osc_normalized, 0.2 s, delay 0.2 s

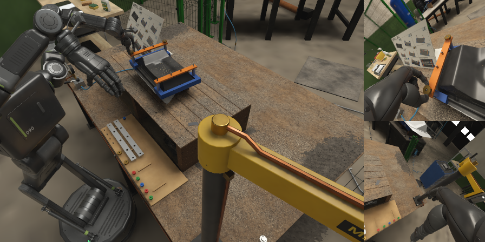R 429 71 639, 0 0 -100, 100 0 0, 96, tips 15 -12 123, 21 106 124, 4 106 125, -13 107 122, -28 104 102. L 151 659 399, 1 1 -100, 19 -98 -1, 7, tips 7 -32 124, 24 -63 126, 7 -45 69, -10 -42 62, -22 -41 56. Base. Camera 885 -399 1090, -27 63 -73, 94 33 -5

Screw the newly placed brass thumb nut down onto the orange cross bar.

[0.000, 0.000, 0.000, 0.000, 0.000, 0.000, -1.00, 0.000, 0.000, 0.000, 0.000, 0.000, 0.000, 0.000, 0.000, 0.000, 0.000, 0.000, 0.000, 0.000, 0.000, 0.000, 0.000, 0.000, 0.000, 0.000, 0.000, 0.000, 0.95, -0.042, 0.051, 0.007, 0.029, -0.047, 0.012, 0.000, 0.000, 0.000, 0.000, 0.000, 0.000, 0.000, 0.000, 0.000, 0.000, 0.000, 0.000]
